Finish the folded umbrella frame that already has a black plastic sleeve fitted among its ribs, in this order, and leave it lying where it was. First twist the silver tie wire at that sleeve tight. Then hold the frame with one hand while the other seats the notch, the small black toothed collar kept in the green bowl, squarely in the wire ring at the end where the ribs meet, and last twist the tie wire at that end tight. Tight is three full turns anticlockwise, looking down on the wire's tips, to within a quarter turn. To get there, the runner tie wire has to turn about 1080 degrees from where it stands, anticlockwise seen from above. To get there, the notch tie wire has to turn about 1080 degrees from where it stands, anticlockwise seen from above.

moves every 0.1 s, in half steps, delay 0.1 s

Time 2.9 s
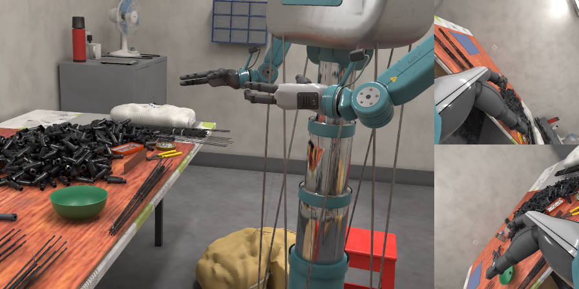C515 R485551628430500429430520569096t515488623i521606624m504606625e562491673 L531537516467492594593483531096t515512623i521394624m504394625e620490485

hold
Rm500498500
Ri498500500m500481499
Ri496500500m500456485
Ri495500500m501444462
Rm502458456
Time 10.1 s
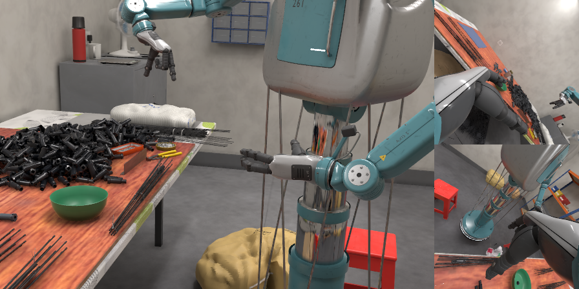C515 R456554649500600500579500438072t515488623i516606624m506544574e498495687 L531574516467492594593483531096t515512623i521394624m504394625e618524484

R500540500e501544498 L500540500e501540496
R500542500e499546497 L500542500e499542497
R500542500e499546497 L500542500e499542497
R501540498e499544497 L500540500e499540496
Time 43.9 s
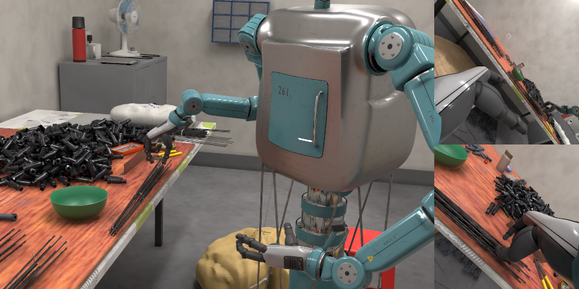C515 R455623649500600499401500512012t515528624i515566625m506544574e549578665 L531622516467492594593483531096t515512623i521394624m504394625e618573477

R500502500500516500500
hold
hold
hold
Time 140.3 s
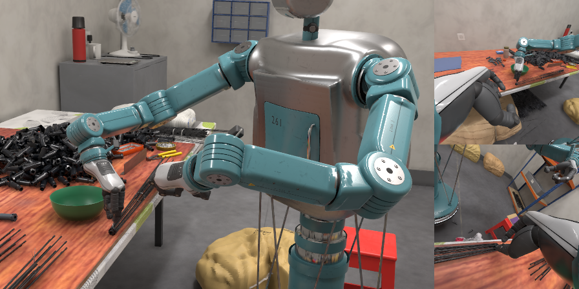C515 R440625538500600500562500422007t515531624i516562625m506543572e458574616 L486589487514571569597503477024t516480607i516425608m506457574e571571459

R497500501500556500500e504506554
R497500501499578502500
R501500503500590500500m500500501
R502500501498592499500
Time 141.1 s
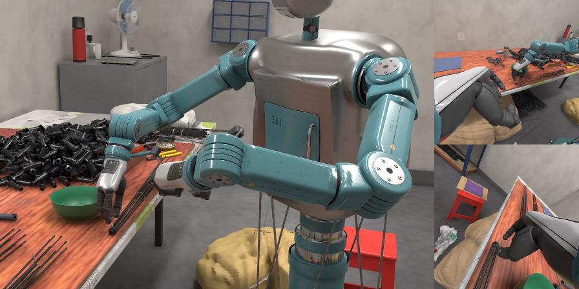C515 R440625539500600500463501407012t515528624i516566625m506544574e463579632 L486589487514571569597503477024t516480607i516425608m506457574e571571459

R500502500499594502500
R499500502499594502500
R499500502502594501500
R500502500503594499500
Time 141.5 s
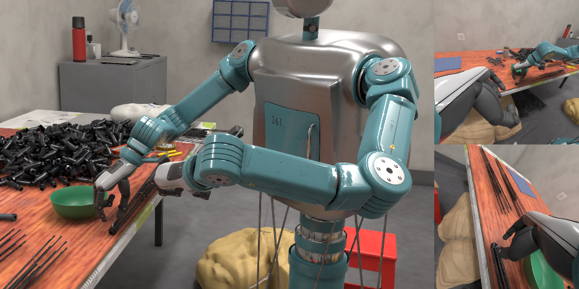C515 R440625539500600499413499451012t515528624i516566625m506544574e469588624 L486589487514571569597503477024t516480607i516425608m506457574e571571459

R502502501503594499500
R502500501502590501500
R502500501504566501500e519500435
R502502501504540499500
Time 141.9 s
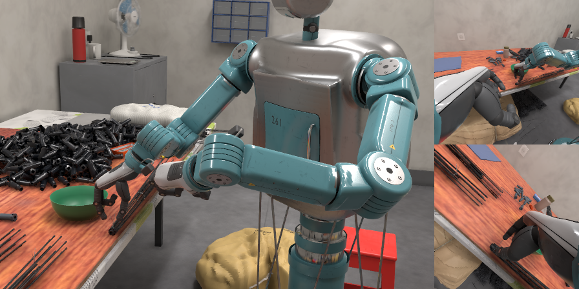C515 R439625539500600499401500517012t515528624i516566625m506544574e476593606 L486589487514571569597503477024t516480607i516425608m506457574e571571459

R502502501503528499500
R500496494499524502500e525508464
R500496494499524502500e577532444
R503502503501526498500e581532444
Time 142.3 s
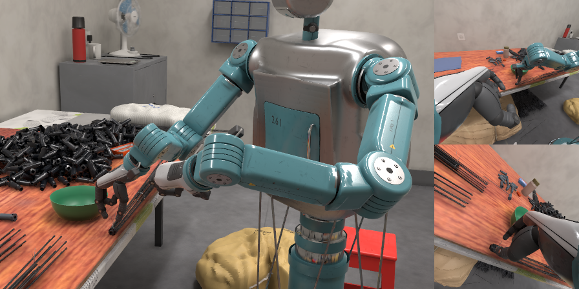C515 R439624539499600499409500541012t515528624i516566625m506544574e479593598 L486589487514571569597503477024t516480607i516425608m506457574e571571459

R504508508503526497500e551512457
R499504504502518501500e521500476
hold
R502500501
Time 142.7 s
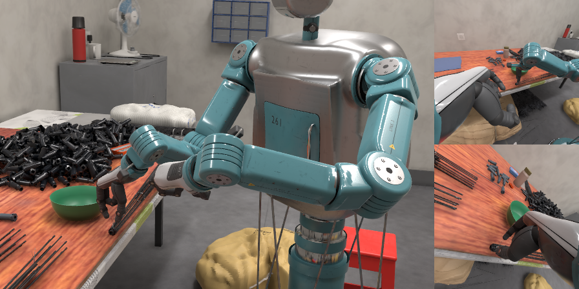C515 R440625539500600500418500557012t515528624i516566625m506544574e491597589 L486589487514571569597503477024t516480607i516425608m506457574e571571459

hold
Rt500503500i500498500
Rt500505500i500496500
R502500501t500505500i500496500
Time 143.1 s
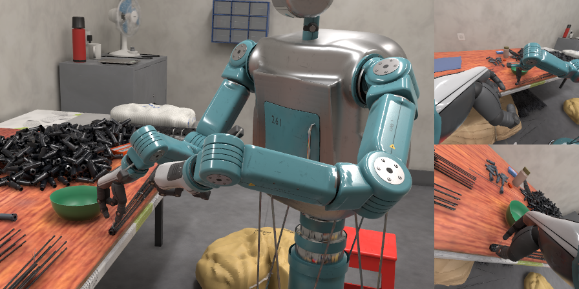C515 R440625539500600500418500557012t515528624i516566625m506544574e491597589 L486589487514571569597503477024t516480607i516425608m506457574e571571459

Rt500505500i500495500
Rt500505500i500495500
Rt500504500i500495500
Rt500505500i501495500
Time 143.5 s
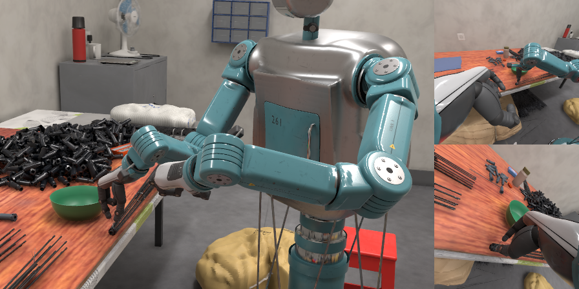C515 R440625539500600500417500556003t515535625i516560626m506544574e491597589 L486589487514571569597503477024t516480607i516425608m506457574e571571459

Rt500505500i501495500
Rt500505500i501495500
Rt499505500i500495500
Rt500504499i500496499m500500499
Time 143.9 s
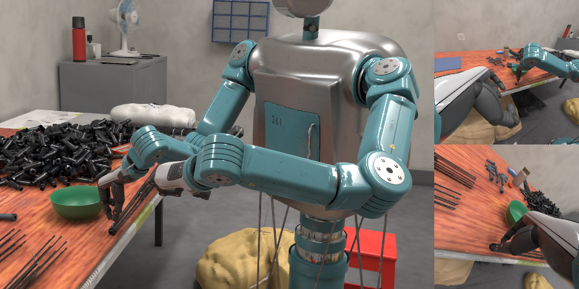C515 R440625539500600500417500556000t516540625i517555626m506544574e491597589 L486589487514571569597503477024t516480607i516425608m506457574e571571459

R500500500500498500500t500508497i501492497m500500497
Rt500505498i501496498
Ri501496499m500500497
Rt499504499m500500497
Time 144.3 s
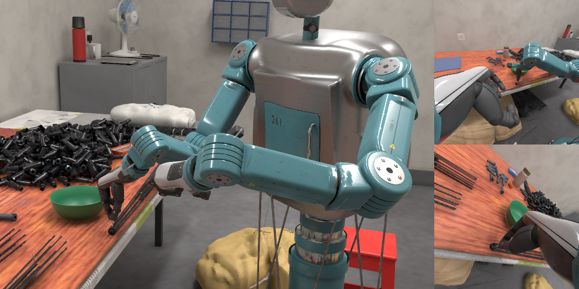C515 R440625539500600500417500556000t516543624i517552625m506544572e491597589 L486589487514571569597503477024t516480607i516425608m506457574e571571459

R500500500500498500500m500500497
R500500500500496500500
R500502500500492500500m500500498
R500502500500488500500
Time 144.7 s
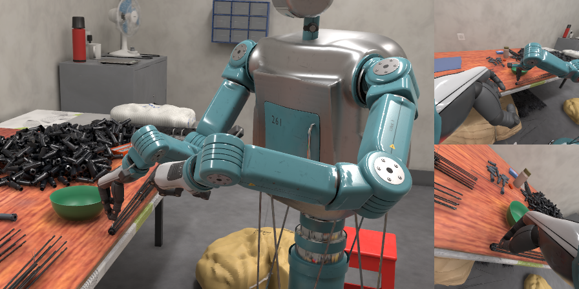C515 R440625539500600500416500555000t516543624i517552626m506544569e491597589 L486589487514571569597503477024t516480607i516425608m506457574e571571459

R500500500500482500500
R500500500500472500500
R500502500500456500500
R498502499500444500500
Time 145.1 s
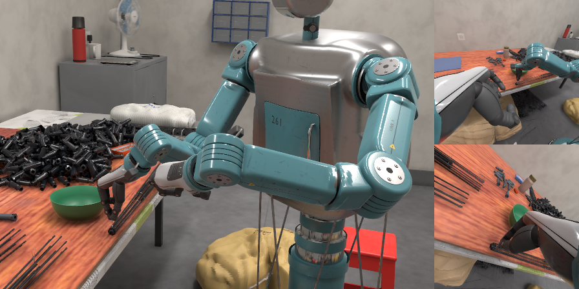C515 R440625539500600500409500542000t516543624i517552626m506544568e490598593 L486589487514571569597503477024t516480607i516425608m506457574e571571459

R498500499501438498500
R498500499501436498500i501494498m500500499
R500502500500436500500t500506498i501493497m500501498
R500500500498436499500t499505498i500494498e474498561
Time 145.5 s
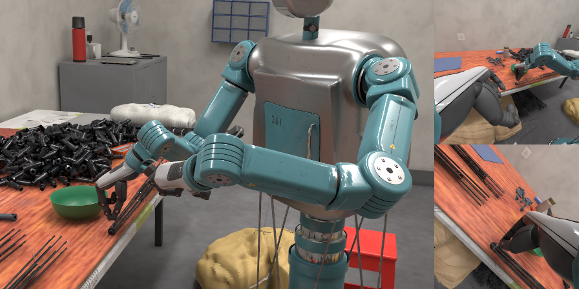C515 R440625539500600501400500493000t516543624i517551626m506544567e487601608 L486589487514571569597503477024t516480607i516425608m506457574e571571459

R500500500498438499500t500506498i501494498
R498502499500438500500t499507498i501493498m500500499
R500500500500436500500t499508497i501492497m500500498
R500500500498436499500i501491496
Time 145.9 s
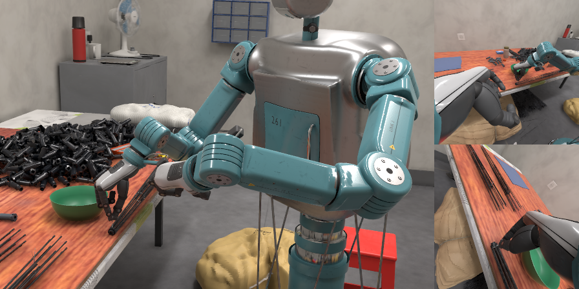C515 R440625539499600501411500454000t516543624i517551625m506545566e482600617 L486589487514571569597503477024t516480607i516425608m506457574e571571459

R498502499499438497500t500509496i502491496m500500498
R498502499501438498500
R498500499500436500500
R500500500498436499500
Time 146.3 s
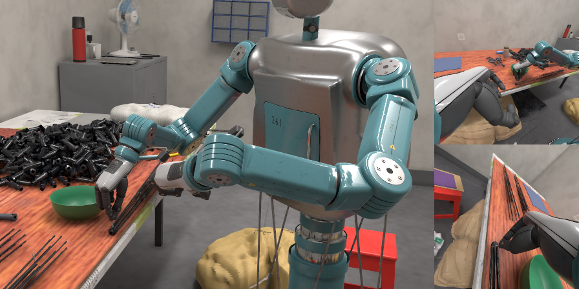C515 R440625539500600501442500419000t517544624i517550625m506545563e476595625 L486589487514571569597503477024t516480607i516425608m506457574e571571459

R500502500499438497500
R501502498500436500500
R501500498500436500500
R500500500500436500500t499507498i500492498
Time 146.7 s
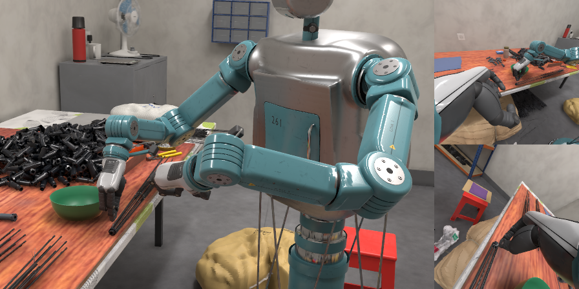C515 R440625539500600500485500401000t517544624i517551625m506545563e470589627 L486589487514571569597503477024t516480607i516425608m506457574e571571459

R500502500501436498500t500508497i501491497
R500502500501436498500t500509497
R500502500500436500500i502489496
R502500501500436500500
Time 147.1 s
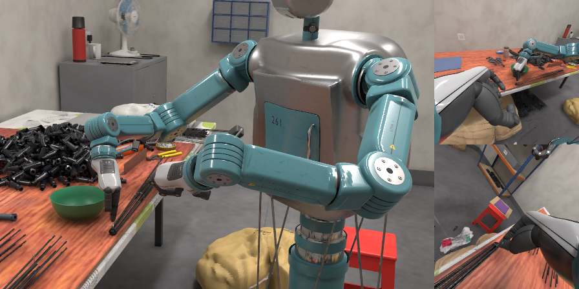C515 R440625538500600500531500405000t517544624i517552626m506545563e465583621 L486589487514571569597503477024t516480607i516425608m506457574e571571459

R502502501500436500500
R500502500500438500500t499507498i501491497
R500502500500444500500t499504499i501494498
R500502500501452503500t499505498i501493497m500500501
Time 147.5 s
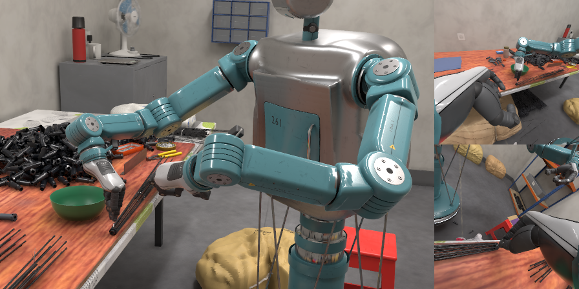C515 R440625538500600500571499429000t517544624i517552626m506545563e461578610 L486589487514571569597503477024t516480607i516425608m506457574e571571459

R500502500501464503500t499507497i501492497
R500502500500476500500
R500502500500486500500t500510496i502492497m500500499
Rt500510497i501494498
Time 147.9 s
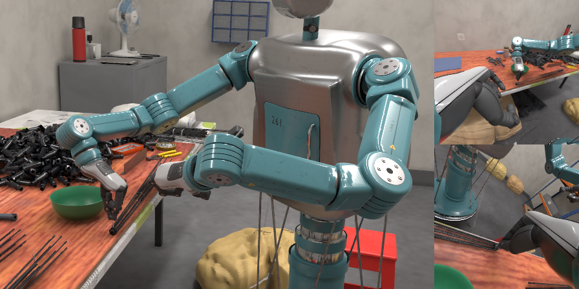C515 R440625538500600500588500452000t516542624i517549625m506545564e461574601 L486589487514571569597503477024t516480607i516425608m506457574e571571459

Rt500511496i501493497
Rt500512496
hold
Rt499507497i500498498m500500502
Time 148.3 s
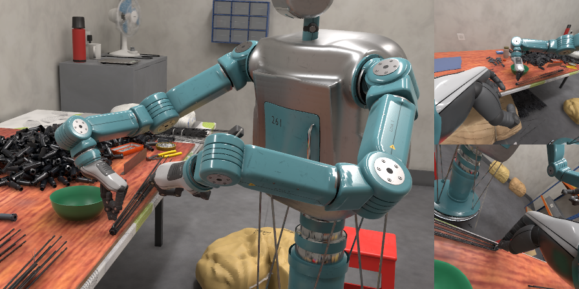C515 R440625538500600500589500454000t516541625i517548625m506545563e461573600 L486589487514571569597503477024t516480607i516425608m506457574e571571459

Rt499496499i499508500m500499506
R500500500t499488500i498516501m500497508
Rt499486500i498520501m500499508
Rt499489500i499514500m500500506
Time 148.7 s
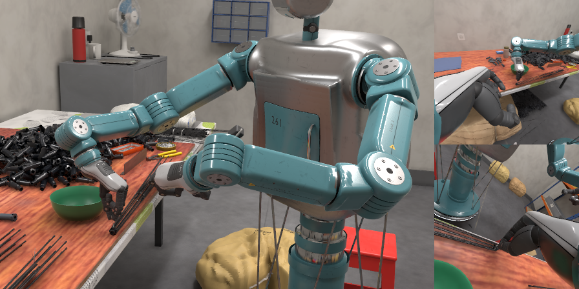C515 R440625538500600500589500454000t516538624i516554625m507543568e461573601 L486589487514571569597503477024t516480607i516425608m506457574e571571459

Ri500505500
hold
Ri500499500
hold
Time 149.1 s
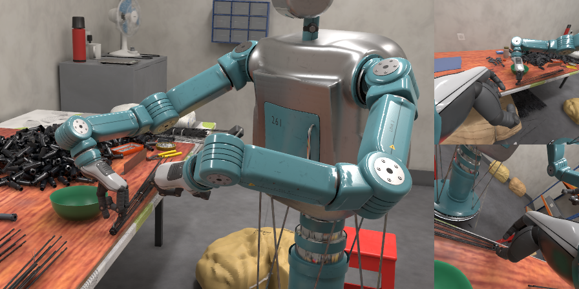C515 R440625538500600500589500454013t515527624i516567625m507543574e461573601 L486589487514571569597503477024t516480607i516425608m506457574e571571459

hold
R500498500
Rt500501500
R500492500
R499488502
R499484502
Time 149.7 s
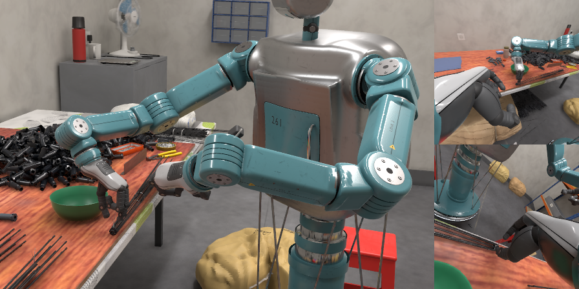C515 R440624538500600500589500454012t515528624i516566625m507543574e460573601 L486589487514571569597503477024t516480607i516425608m506457574e571571459

R500484500
R501486498
R501488498
hold
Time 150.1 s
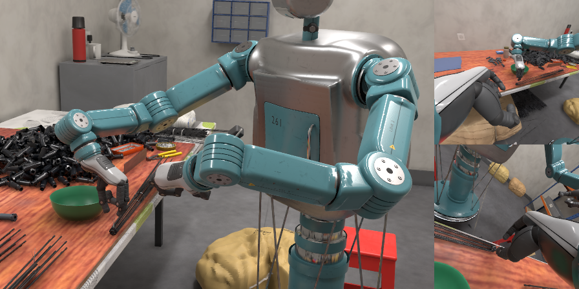C515 R440621538500600500589500454012t515528624i516566625m507543574e460572601 L486589487514571569597503477024t516480607i516425608m506457574e571571459

hold
hold
R500482500500504500500t500493500i500506500 Lt499505502i499495502
R501460503500508500500t500488500i500511500 Lt499511509i499489510
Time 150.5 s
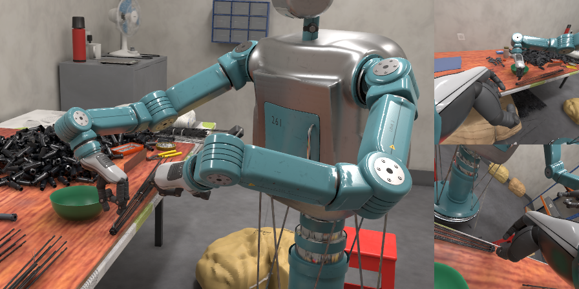C515 R440620538500600500589500454012t515528624i516566625m507543574e460572602 L486589487514571569597503477024t516480607i516425608m506457574e571571459

R507436509500514500500t500483500i499516500 Lt499513515i499490515
R515424518501518498500t500482500i499517500 Lt500510513
R527430533501528498500i500513500 Li500496506
R539446546500534500500t500492500e499514587 Li500497502
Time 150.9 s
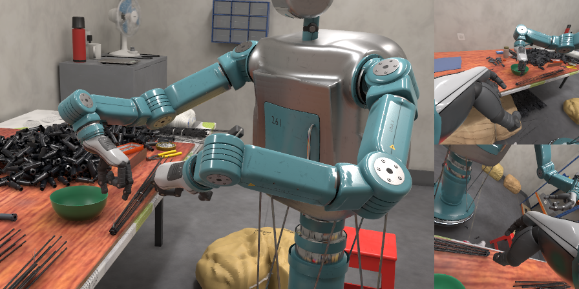C515 R442608540500600500584500445036t515512624i515582626m507543574e458571608 L486589487514571569597503477043t515494620i515414622m506457574e571571459

R550458556500536500500e506514598 Lt500501501
R553464559501534498500
R545472548499526497500
R529482533499518497500
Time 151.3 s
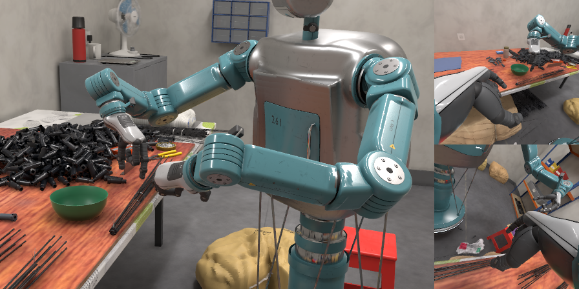C515 R452597551499600500567501426047t515504624i515589625m507543574e459574627 L486589487514571569597504477047t516495623i515411624m506457574e571571459

R513492517501510498500
R504498506
hold
hold
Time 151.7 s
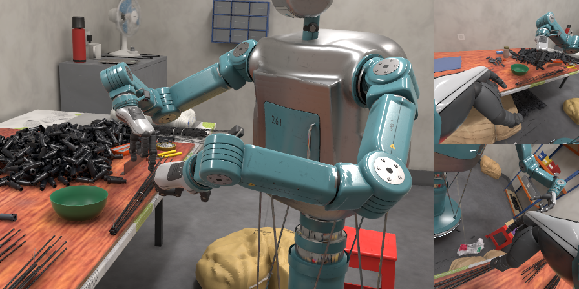C515 R456595556499600500560500420047t515504624i515589625m507543574e460574634 L486589487514571569597503477047t516496623i515411624m506457574e571571459

hold
hold
hold
hold
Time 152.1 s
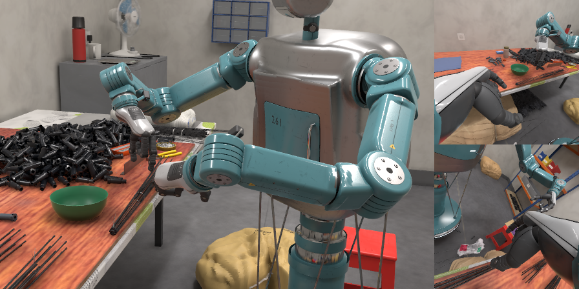C515 R456595556500600500561500421047t515504624i515589625m507543574e460574634 L486589487514571569597503477047t516496623i515411624m506457574e571571459

hold
hold
hold
hold
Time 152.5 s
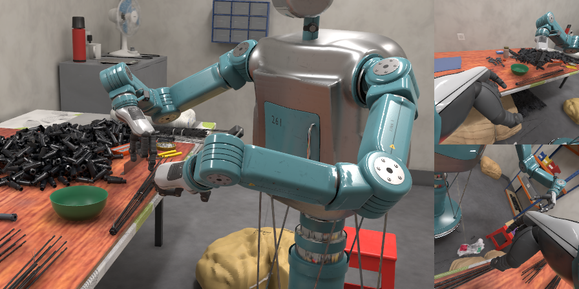C515 R456595556500600500561500421047t515504624i515589625m507543574e460574634 L486589487514571569597503477047t516496623i515411624m506457574e571571459

done
